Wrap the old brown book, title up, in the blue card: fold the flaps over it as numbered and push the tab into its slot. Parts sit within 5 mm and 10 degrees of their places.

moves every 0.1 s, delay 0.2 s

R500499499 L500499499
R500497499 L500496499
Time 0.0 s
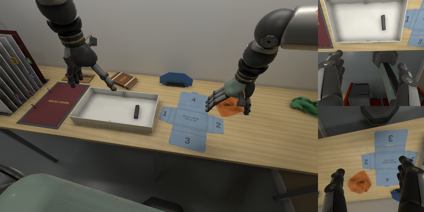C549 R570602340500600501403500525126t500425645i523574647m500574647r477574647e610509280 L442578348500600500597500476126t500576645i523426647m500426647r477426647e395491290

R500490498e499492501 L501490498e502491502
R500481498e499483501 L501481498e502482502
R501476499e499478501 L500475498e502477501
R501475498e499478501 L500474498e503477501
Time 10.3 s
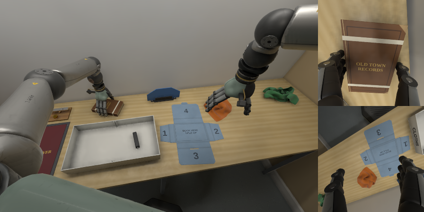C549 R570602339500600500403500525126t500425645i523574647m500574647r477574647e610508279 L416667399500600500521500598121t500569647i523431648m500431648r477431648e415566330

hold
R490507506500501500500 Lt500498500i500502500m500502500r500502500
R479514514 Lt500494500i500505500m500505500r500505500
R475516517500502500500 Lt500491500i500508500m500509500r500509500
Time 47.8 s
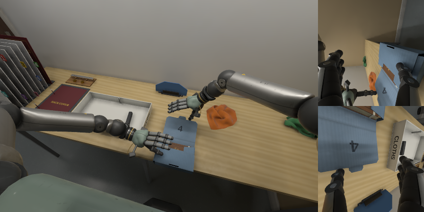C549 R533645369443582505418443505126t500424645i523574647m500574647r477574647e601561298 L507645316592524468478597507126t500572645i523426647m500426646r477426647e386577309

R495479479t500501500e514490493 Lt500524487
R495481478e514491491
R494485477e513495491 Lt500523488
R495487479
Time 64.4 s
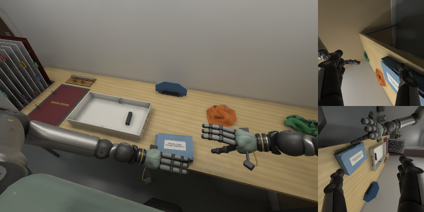C549 R553621313415547525455412513126t500424645i523574647m500574647r477574647e646564228 L519649300594534492471589535126t500576645i523426647m500426646r477426647e388586306

L481471510493497510500e486467497
L483475509495498508500
L483475509495498508500
L487481506496498506500
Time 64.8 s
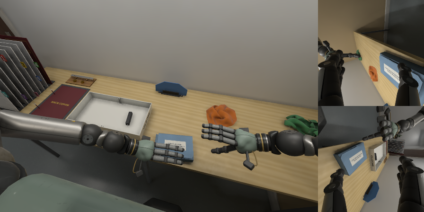C549 R553621313415547525455412513126t500424645i523574647m500574647r477574647e646564228 L511636304588547493456587523126t500576645i523426647m500426646r477426647e379572304

L494491502
L499498500500500501500
hold
hold
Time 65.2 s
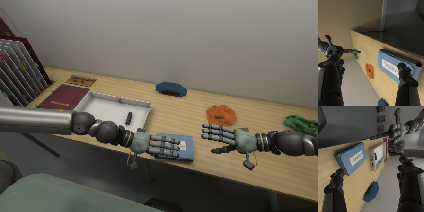C549 R553621313415547525455412513126t500424645i523574647m500574647r477574647e646564228 L507630307585553493449584518126t500576645i523426647m500426646r477426647e376565301

R495516507500496500500 L490506515497499498500
R490533515500492500500 L481513531494497497500
R488539518500490500500 L480517536493495496500
R488537516500491499500 L485518533493495496500
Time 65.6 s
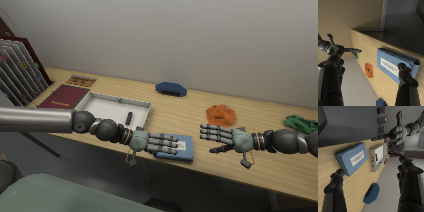C548 R552626316414547521455411511126t500424645i523574647m500574647r477574647e645566231 L504632311585552492450585515126t500576645i523426647m500426646r477426647e375565301

R488533512500493499500 L491520525495497498500
R489532510500495500500 L496522520497498499500
R489529509501498500500e487514524 L500525517
R489525508 L502525514
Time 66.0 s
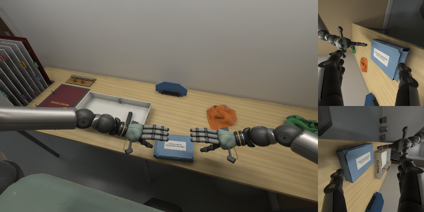C549 R546644323412547509454411506126t500424645i523574647m500574647r477574647e638578250 L499642325588547493453588504126t500576645i523426647m500426646r477426647e376567301

R489516505 L505518508
R490507501 L507509502
R494501499 L508502499
R496499499 L509499497
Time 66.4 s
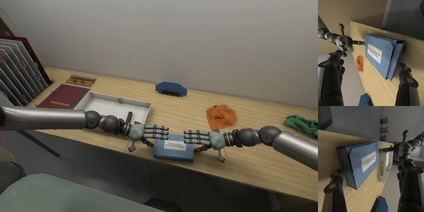C549 R542652325412546509454411505126t500424645i523574647m500574647r477574647e635581254 L500650329588547493453588503126t500576645i523426647m500426646r477426647e380571304

L508499497
R498499500 L508500498t500498501e506500507
Rt500501501 L506499499
R498499499 L504499499
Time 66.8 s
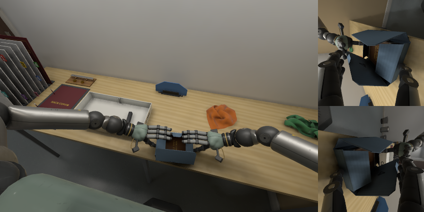C549 R541652326412547510453412505126t500423644i523574647m500574647r477574647e634582255 L503650329588547493453588503126t500577644i523426647m500426646r477426647e382573306

hold
Rt500503502
Lt500497501
Rt500504502 Lt500497502
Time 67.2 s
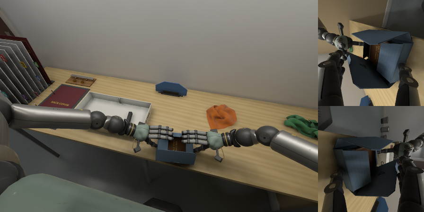C549 R540652326412547510453412505126t500422644i523574647m500574647r477574647e634582256 L505650329588548493453588503126t500577644i523426647m500426646r477426647e383573308

hold
Rt500504501 L501499499t500496502
hold
R501499497503500505500 L501500499500500498500
R504497495507500509500t500504501r500499500 L501499499500500497500t500496501
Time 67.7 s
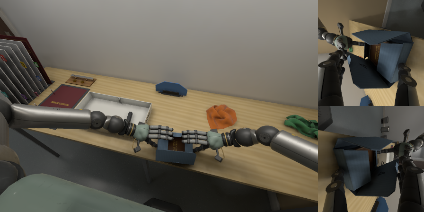C549 R541652326413548510453412505126t500423645i523574647m500574647r477574647e634582256 L505650329588548493452588503126t500577645i523426647m500426646r477426647e383572308

R503497491512499508500 L500499499500500497500
R500498488516499504500 L500499499500500497500
R498500488517500500500t500505502 L500499499500500497500t500496502
R497501488517500499500 L500498499500500497500
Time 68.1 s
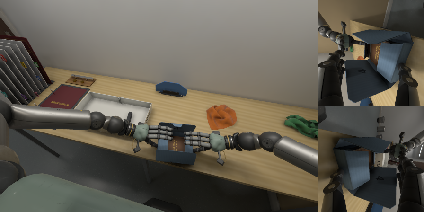C549 R542651323409539514460409493126t500423644i523574647m500574647r477573647e636583249 L504650329589546493454589503126t500576644i523426647m500426646r477426647e383573307

R496502488517500498500 L500498499500500496500t500495502
R496502488517501498500 L500499499
R496503489517501497500 L500499499500500497500
R495504489517501496500t500505503 L500499499500500497500
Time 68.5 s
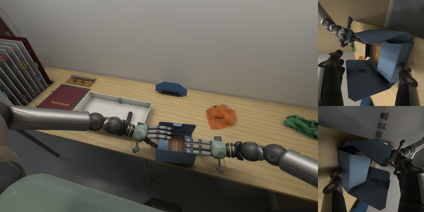C549 R541652319410537523457414473126t500424644i523574647m500574647r477573647e638584244 L504650329590543493457590503126t500577645i523426647m500426646r477426647e383573307

R494505490516502496500 L500499499500500496500
R494505490516502496500t500505503 L500498499
R493506491515503495500 L500498499500501497500t500495502
R492507493514505494500t500506502 L500499499500501496500
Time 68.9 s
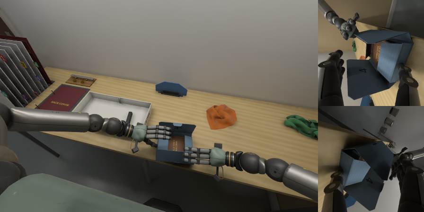C549 R540654315414536536450428453126t500424645i523574647m500574647r477573647e639585236 L503650329591540493460592503126t500576645i523426647m500426646r477426647e382574306

R491507494513506493500e498506495 L500499499500500496500
R490507495513506493500e496509497 L500498499
R489506497511508492500 L500498499500500497500
R488505498508510492500 L500499499500500496500
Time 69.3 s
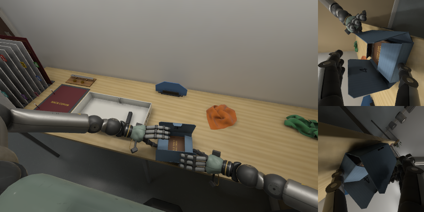C549 R538658313422537550438445444126t500424645i523574647m500574647r477573647e638587232 L503650329592537493463593503126t500576645i523426647m500426646r477426647e382575306

R491503499505507495500
R495501499502502498500
hold
Lt500496502
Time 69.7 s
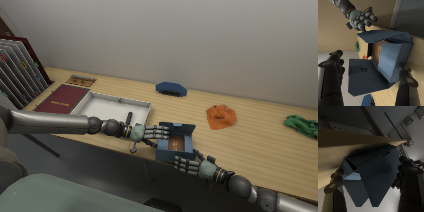C549 R535660313433539563426458447126t500424645i523574647m500574647r477573647e636592231 L502650330593535493465594503126t500575645i523426647m500426646r477426647e382575305

R498499499500500501500
R494500501500505497500t500507503
R490502503499510493500 Lt500496502
R489501505495512492500
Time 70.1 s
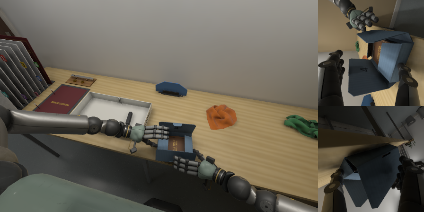C549 R535660313433539563426458448126t500424645i523574647m500574647r477573647e636592231 L502650329593535493465594503126t500575645i523426647m500426646r477426647e382575305

R491499507489510493500t500506502
R492498508486509494500
R492499508486509493500
R492499507486508494500
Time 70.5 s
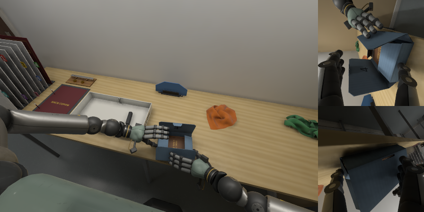C549 R532661316449551569414464464126t500424645i523574647m500574647r477574647e633597234 L502650330593535493465594503126t500575645i523426647m500426646r477426647e382575305

R493499506487506495500t500507503
R495499506487505495500
R496500506486504495500
R497500507487504496500t500509504
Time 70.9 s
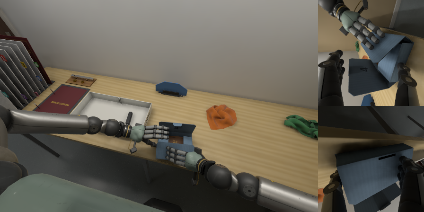C549 R530661320464569563407467482126t500423644i523574647m500574647r477575646e630598244 L502650330593535493465594503126t500575645i523426647m500426646r477426647e382575305

R497500506487504496500
R497501506488503495500i500499500 Lt500497501
R497501505490503495500t500509503
R497501504494503496500
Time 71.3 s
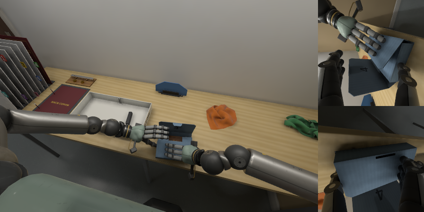C549 R530661322472582550404471494126t500424645i523575646m500574647r477574647e624597259 L502650330593536493465593503126t500575645i523426647m500426646r477426647e382575305

R497502501499502496500i500497501
Rt500507503
R497501499501501498500
Rt500506503i500496502
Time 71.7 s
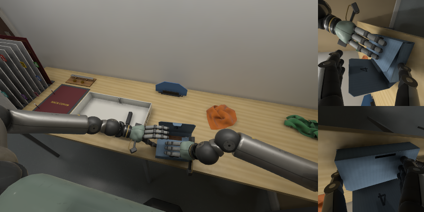C549 R530662323478587543403476499126t500426645i523576646m500574647r477574647e618597268 L502650330593536493465593503126t500576645i523426647m500426646r477426647e382575305

hold
hold
R498501500t500506502i500496502 L499498498t500495502
R499501499 L495497498
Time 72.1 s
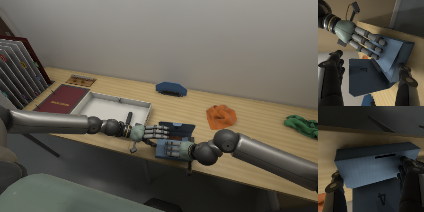C549 R530662323478587544403476499126t500425645i523575646m500574647r477574647e617597268 L502650330593536493465593503126t500576645i523426647m500426646r477426647e382575305

Ri500495502 L493493497
L493488496499501497500
R500501499t500503501i500493503 L495483494499503496500t500501500
Rt500502501 L499480492500504495500t500503499
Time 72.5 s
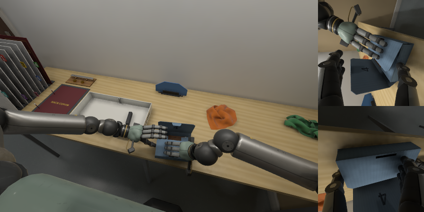C549 R529662323479587544403476500126t500427646i523576646m500574647r477574647e617597268 L500648329594534492466594503126t500573646i523426647m500426646r477426647e380574303

Ri500492503 L505483492500505495500
Rt500501500 L511491492499505496500t500502499
Ri500492503 L514499494499504496500
Rt500501500i500492503 L515504494499503496500
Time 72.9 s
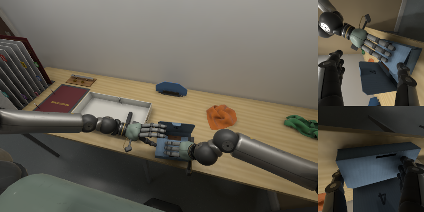C549 R530662323479587544403476500126t500427646i523576646m500574647r477574647e617597268 L500641326595528487473596504126t500576645i523426647m500426646r477426647e378572302

L512506495t500494503
Rt500504502 L509507495t500491504
L506507496t500488505
Rt500507504i500498501 L506509496499501497500t500488505
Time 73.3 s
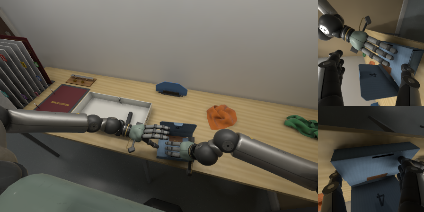C549 R530662323479587544403477500126t500422643i523571648m500574647r477574647e618597268 L504643325595526484474596505126t500583641i523426647m500426646r477426647e381574305

Rt500509504i500499500 Lt500489504
Rt500511505i500501500 L507505497t500492503
Rt500513506
Rt500513506i500501500
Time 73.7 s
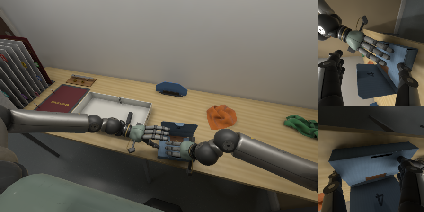C549 R531662323480587544403477500126t500419642i523570648m500574647r477574647e618597268 L503645325595528483473596505126t500575645i523426647m500426646r477426647e382575305

Rt500514506i500501500 L508501496t500496502
R498502499500500500500t500514506 L504500497
R499502500500501499500t500515506i500501500 L499498499499501495500t500497502
R499501500i500501500 L495496499
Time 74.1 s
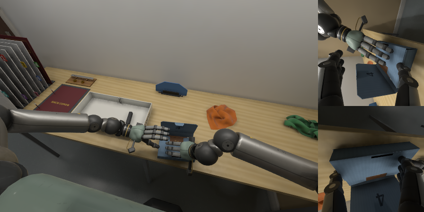C549 R531662323480588544402478500126t500421643i523572647m500574647r477574647e618597269 L503645326594528483472596505126t500574645i523426647m500426646r477426647e382575305

Rt500513505i500499500 L493493499
Rt500510503 L495490499t500497501
Ri500495501 L499486499t500497501
Rt500506501i500494502 L506489498t500501499
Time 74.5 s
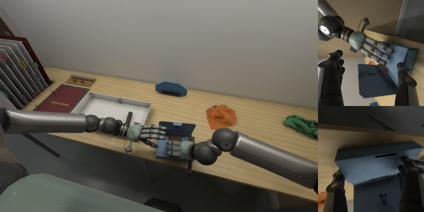C549 R531662323481588544402479501126t500428647i523578645m500574647r477574647e617597269 L500643325595525482475597504126t500574646i523426647m500426646r477426647e381574304

Rt500503501i500493502 L513494497t500503499e506501507
Rt500502501i500493503e500498502 L516500496e510504510
Rt500501500i500492503 L516506497t500503499
Rt500501500i500492503 L511510498
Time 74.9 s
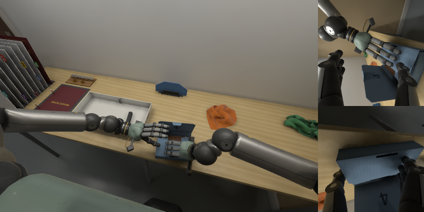C549 R530662323481588544402478501126t500430647i523577645m500574647r477574647e617597269 L504639325595524482476597504126t500574646i523426647m500426646r477426647e380573304

Rt500500499i500491504 L505511498
Rt500499500 L501510498
Rt500499500i500492504 L500508499
Rt500498500i500493503 L500505499
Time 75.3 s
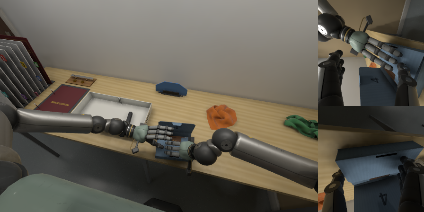C549 R530662323481588544402478501126t500428646i523575646m500574647r477574647e617597269 L508643324595524482477597504126t500575645i523426647m500426646r477426647e384576307

hold
Rt500499500 Lt500505498
Rt500499500 Lt500506497
R502501499t500499499 Lt500507496
R504498498499498504500t500499499i500494501 Lt500508496
R506493496498495511500 L501502499t500509496
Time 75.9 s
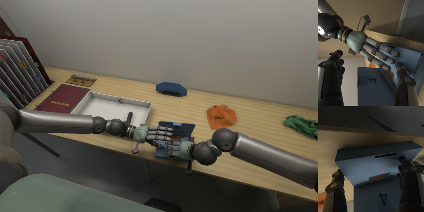C549 R530662323481588544402478501126t500426646i523573647m500574647r477574647e617597270 L508645324595524482476597504126t500571647i523426647m500426646r477426647e385577307

R509489496498493516500i500498500
R511487497499492517500i500505499 Lt500510496
R512487499500493517500i500506498 Lt500510496
R512487500500493517500 Lt500510496
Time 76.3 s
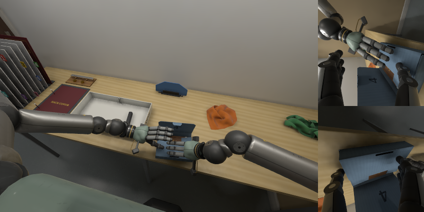C549 R532659322466585540407464496126t500425645i523568648m500574647r477574647e625594260 L508645324595524482476597504126t500572646i523426647m500426646r477426647e385577307

R513486502498494517500 Lt500511495
R512486505496495517500
R512487508495495517500i500501500 Lt500512494
R511487511494495517500
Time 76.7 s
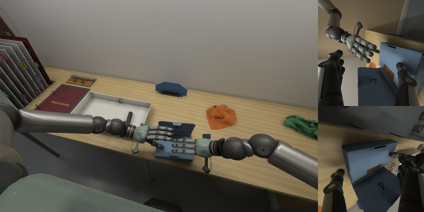C549 R537653322442574534420442487126t500425645i523573647m500574647r477574647e634589248 L508644325595524482476597504126t500573646i523426647m500426646r477426647e385577308

R511486516492496516500 Lt500512494
R511485521491497515500 Lt500513494
R511485526490497514500
R511485532489498514500
